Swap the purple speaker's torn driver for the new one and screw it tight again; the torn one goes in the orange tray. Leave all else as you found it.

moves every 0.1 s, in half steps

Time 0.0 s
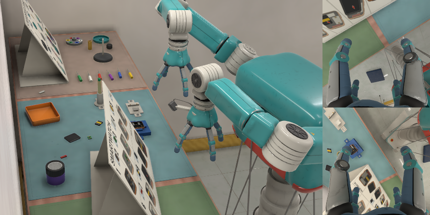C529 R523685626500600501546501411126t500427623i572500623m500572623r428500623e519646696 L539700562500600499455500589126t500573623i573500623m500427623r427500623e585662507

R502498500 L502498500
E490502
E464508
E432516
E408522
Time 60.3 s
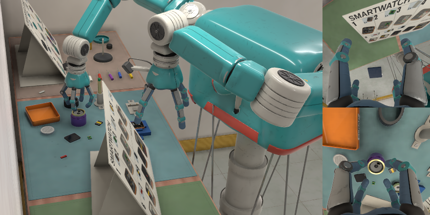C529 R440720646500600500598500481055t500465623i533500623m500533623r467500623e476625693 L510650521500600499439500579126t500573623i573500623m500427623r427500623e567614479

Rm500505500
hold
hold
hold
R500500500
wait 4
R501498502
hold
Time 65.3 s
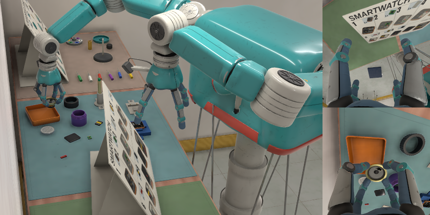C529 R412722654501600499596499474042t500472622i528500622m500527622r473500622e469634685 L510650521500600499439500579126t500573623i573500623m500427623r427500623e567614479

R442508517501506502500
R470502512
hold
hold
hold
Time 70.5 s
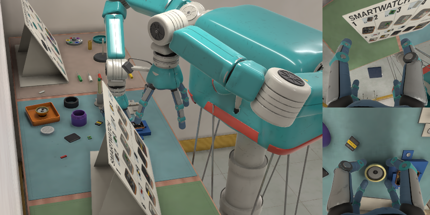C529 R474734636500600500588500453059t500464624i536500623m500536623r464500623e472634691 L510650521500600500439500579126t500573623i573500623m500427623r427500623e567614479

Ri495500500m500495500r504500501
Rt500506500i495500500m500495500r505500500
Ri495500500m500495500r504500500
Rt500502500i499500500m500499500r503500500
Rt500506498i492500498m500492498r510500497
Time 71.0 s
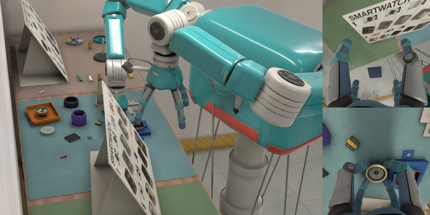C529 R474734636500600500588500453046t500471624i530500623m500530623r470500624e472634691 L510650521500600499439500579126t500573623i573500623m500427623r427500623e567614479

R503494501t500510496i487500495m500486495r515500494
R501478502t500511495i484500494m500484494r517500493
R500460500t500510496i486500495m500486495r514500495
R500448500i485500495m500485495r515500495
R500444500t500510497m500484495
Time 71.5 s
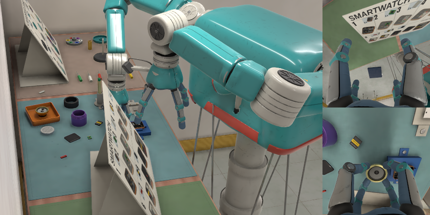C529 R474729636500600500588500453042t500473622i528500622m500529622r473500623e474630693 L510650521500600499439500579126t500573623i573500623m500427623r427500623e567614479

R501462502r516500494
hold
hold
hold
Ri487500495m500486495r514500495
R498496501
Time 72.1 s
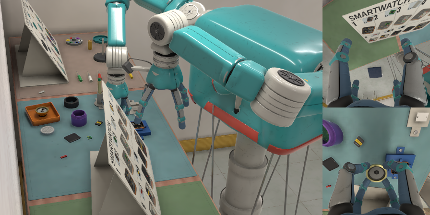C529 R474723636500600500588500453042t500473623i528500622m500528623r472500623e476627694 L510650521500600500439500579126t500573623i573500623m500427623r427500623e567614479

R479484506t500509497i488500496m500487496r513500496
R454474514
R427476523
R409486530t500508497m500488496
R401490532
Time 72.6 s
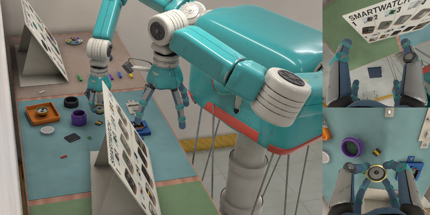C529 R457718641500600500588499453042t500473623i528500622m500529623r472500623e478623696 L510650521500600499439500579126t500573623i573500623m500427623r427500623e567614479

R402490531
R420492526i489500497r512500496
R441494520
R470496510
hold
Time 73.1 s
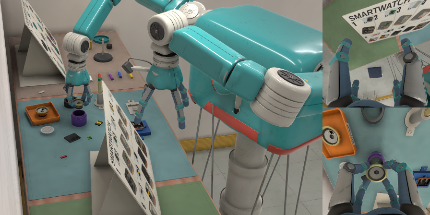C529 R440717646501600499588499453042t500473623i528500623m500529623r472500623e477624694 L510650521500600499439500579126t500573623i573500623m500427623r427500623e567614479

Ri489500496
hold
R501498502
Rm501488496
R501510502
R501532502
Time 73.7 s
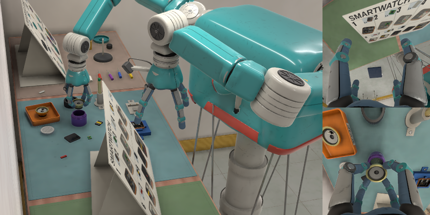C529 R440718646500600499588499453042t500473623i528500623m500529623r472500623e476625694 L510650521500600500439500579126t500573623i573500623m500427623r427500623e567614479

R501540502
R501534502
R503524501
R502518499e488508487
R503512501
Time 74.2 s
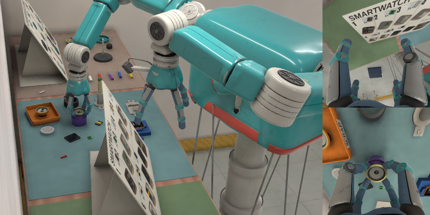C529 R440727646500600500588499453042t500473623i528500623m500529623r472500623e474629692 L510650521500600499439500579126t500573623i573500623m500427623r427500623e567613479

R500504500
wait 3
Rt500504499i494500499m500493498r507500498
Rt500499500i499500500m500499500r501500500
R503496501t500498500i501500500m500502500r498500500
Rt500497500i503500500m500503500r497500500
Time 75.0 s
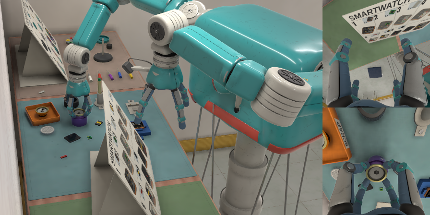C529 R440728646500600499588499453045t500471623i529500623m500530623r471500623e473629691 L510650521500600500439500579126t500573623i573500623m500427623r427500623e567613479

R500486500500496500500t500497500i504500500m500504500r496500500
R498472501500492500500t500492500i508500500m500508500r492500500
R495460498500490500500m500506500
R487458490500488500500t500494500m500505500
R458472472500486500500i503500500
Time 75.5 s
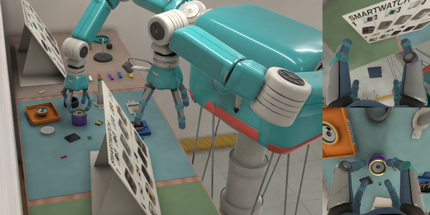C529 R439722646500600500591499459059t500464623i536500623m500536623r464500623e474626692 L510650521500600499439500579126t500573623i573500623m500427623r427500623e567613479

R429496453500486500500
R417516443500486500500
R417526443500486500500
R434524453501488502500
R449518465501492502500
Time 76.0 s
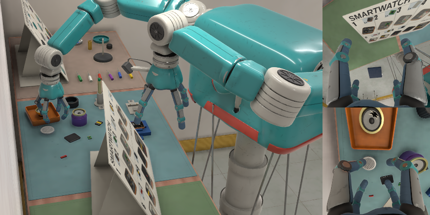C529 R419725631501600500596499472062t500462623i538500623m500538623r462500623e464637677 L510650521500600500439500579126t500573623i573500623m500427623r427500623e567613479

R473508481501496502500
hold
hold
hold
R503518503e498504494
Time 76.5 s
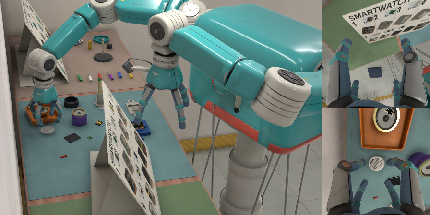C529 R415726629500600500597500474062t500462623i538500623m500538623r462500623e462640673 L510650521500600499439500579126t500573623i573500623m500427623r427500623e567613479

R503540503
R503542503
R503532503
R503522501
R503516501
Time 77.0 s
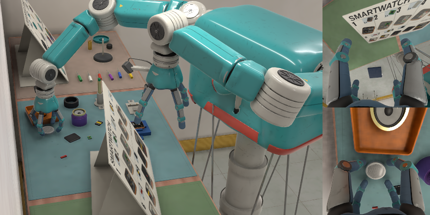C529 R415735629500600500597500474062t500462623i538500623m500538623r462500623e461645670 L510650521500600500439500579126t500573623i573500623m500427623r427500623e567614479

hold
hold
hold
R502498499t500504500i496500500m500496500r504500500
R500500500t500511500i489500500m500489500r511500500
R501500502t500504499i495500499m500494499r506500499
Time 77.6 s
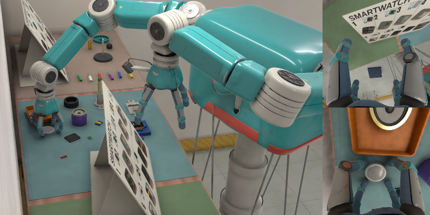C529 R415737629500600500597500474056t500466623i535500623m500535623r465500623e461646670 L510650521500600500439500579126t500573623i573500623m500427623r427500623e567614479

Rt500508498i488500497m500488497r513500497
Rt500512496i483500494m500482494r519500493
Ri483500495
Rm500486496r515500495
R502494499
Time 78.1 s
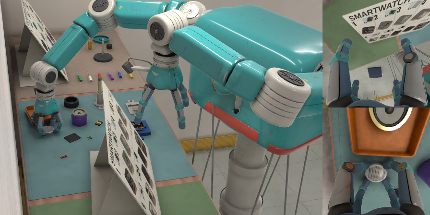C529 R415737629500600500597500474042t500472622i528500622m500527622r472500622e461646670 L510650521500600500439500579126t500573623i573500623m500427623r427500623e567614479

R500480500
R500464500
R501452502
R501450502
R500466500
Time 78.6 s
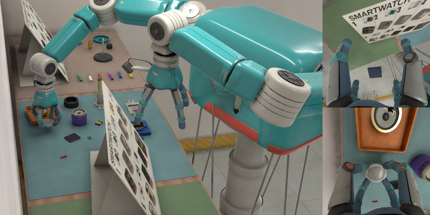C529 R415728629500600500597500474042t500472622i528500622m500527622r472500622e462641673 L510650521500600500439500579126t500573623i573500623m500427623r427500623e567614479

hold
R503498501
hold
R503494503
R509472507
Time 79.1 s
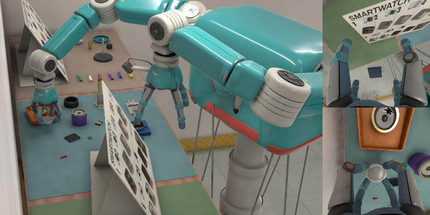C529 R415727629500600500597500474042t500472622i528500622m500527622r472500622e462640673 L510650521500600500439500579126t500573623i573500623m500427623r427500623e567614479

R519452514
R544450530e522454545
R568460546e535448561
R583476557
R583486557
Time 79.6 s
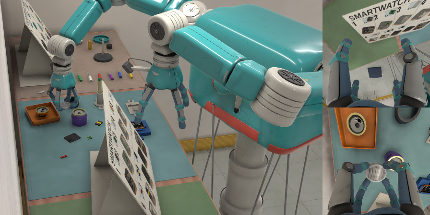C529 R431717640500600500596500474042t500472622i528500622m500527622r472500622e470629686 L510650521500600499439500579126t500573623i573500623m500427623r427500623e567613479

R571490547
R551494535
R527496519
hold
hold
